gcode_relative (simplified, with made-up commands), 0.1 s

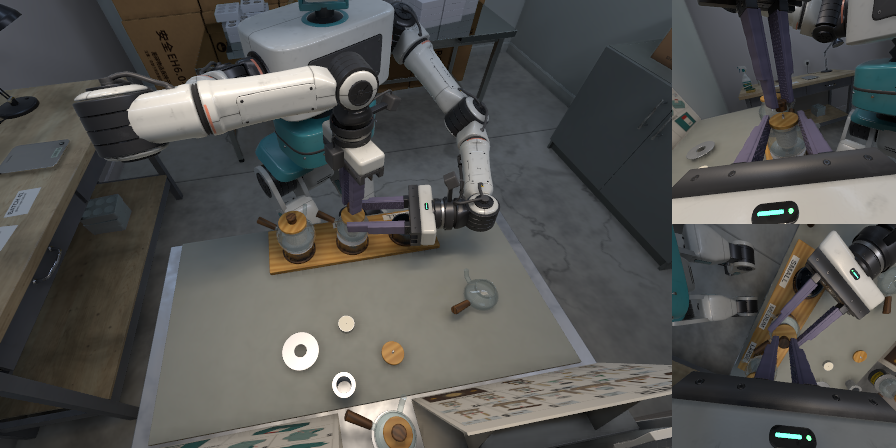R 362 -165 166, -1 0 -100, 99 -14 0, 20. L 364 -161 123, -68 -72 -12, -73 68 0, 50. Base. Camera 692 -431 648, -51 34 -79, 61 79 -4

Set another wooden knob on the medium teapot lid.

T1 G91 G1 X0.5 Y0.8 Z-2.2 A0.0 B0.0 C0.0 S14.2
T2 G91 G1 X0.0 Y0.0 Z0.0 A0.0 B0.0 C0.0 S44.3
